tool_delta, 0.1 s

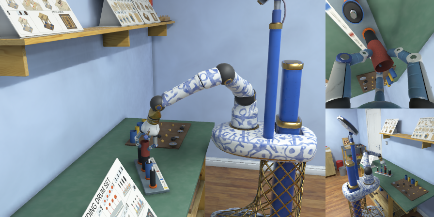R -103 620 1485, -28 92 27, -69 -39 60, 39, tips 0 -26 145, 24 14 145, -24 14 145. Base. Camera 772, -1 28 96, 100 3 0

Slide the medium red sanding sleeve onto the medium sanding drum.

R500495511500500500485t500510496i486493494m514492494
